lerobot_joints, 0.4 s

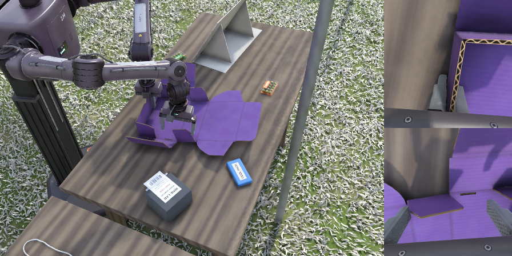R joints 97 13 -119 57 -74 24 46, 589 -146 83, -10 0 -100, -99 4 10, 110. L joints 93 16 -118 99 -63 -3 80, 426 43 14, 3 0 -100, 100 -2 3, 4. Torso joints 742. Base. Camera 891 -1109 1156, -17 66 -73, 98 19 -6
{"right_j1.pos": 96.8, "right_j2.pos": 13.4, "right_j3.pos": -119.2, "right_j4.pos": 56.7, "right_j5.pos": -74.1, "right_j6.pos": 24.1, "right_j7.pos": 45.9, "right_grip.pos": 100, "left_j1.pos": 93.2, "left_j2.pos": 16.2, "left_j3.pos": -117.8, "left_j4.pos": 98.9, "left_j5.pos": -62.6, "left_j6.pos": -3.0, "left_j7.pos": 80.2, "left_grip.pos": 4, "t1.pos": 741.8, "forward.pos": 0.0, "left.pos": 0.0, "turn_left.pos": 0.0}

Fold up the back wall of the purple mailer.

{"right_j1.pos": 102.3, "right_j2.pos": 18.6, "right_j3.pos": -120.7, "right_j4.pos": 71.3, "right_j5.pos": -72.5, "right_j6.pos": 24.8, "right_j7.pos": 53.2, "right_grip.pos": 74, "left_j1.pos": 91.2, "left_j2.pos": 15.5, "left_j3.pos": -118.8, "left_j4.pos": 96.8, "left_j5.pos": -61.7, "left_j6.pos": -2.2, "left_j7.pos": 79.6, "left_grip.pos": 5, "t1.pos": 742.0, "forward.pos": -0.1, "left.pos": 0.0, "turn_left.pos": 0.0}
